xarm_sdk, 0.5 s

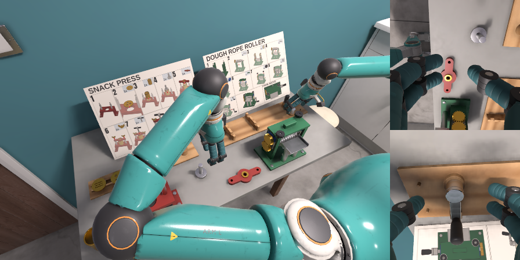R 516 -221 63, 27 0 -96, 0 100 0, 72, tips 0 -44 146, 12 45 147, -12 45 147. L 365 283 221, -1 0 -100, 100 0 -1, 28, tips 0 23 145, 12 -22 147, -12 -22 147. Base. Camera 54 446 726, 61 -24 -75, -41 -91 -5
right.set_servo_cartesian([516.2, -221.2, 62.8, -180.0, 15.6, 179.9])
right.set_gripper_position(485)
right.move_thumb(0.0, -44.1, 145.6)
right.move_index(11.5, 45.0, 146.9)
right.move_middle(-11.5, 45.0, 146.9)
left.set_servo_cartesian([365.1, 283.5, 221.2, -179.2, -0.1, 90.0])
left.set_gripper_position(187)
left.move_thumb(0.0, 23.1, 145.4)
left.move_index(11.5, -21.6, 146.8)
left.move_middle(-11.5, -21.9, 146.9)
base.move(0.0, 0.0, 0.0)

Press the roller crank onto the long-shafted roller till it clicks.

right.set_servo_cartesian([522.9, -221.5, 37.9, -180.0, 15.7, 179.9])
right.set_gripper_position(307)
right.move_thumb(0.0, -30.1, 145.5)
right.move_index(11.5, 30.5, 147.0)
right.move_middle(-11.5, 30.5, 147.0)
left.set_servo_cartesian([365.2, 283.4, 221.0, -179.2, -0.1, 90.0])
left.set_gripper_position(190)
left.move_thumb(0.0, 23.7, 145.4)
left.move_middle(-11.5, -22.5, 146.8)
base.move(0.0, 0.1, 0.0)
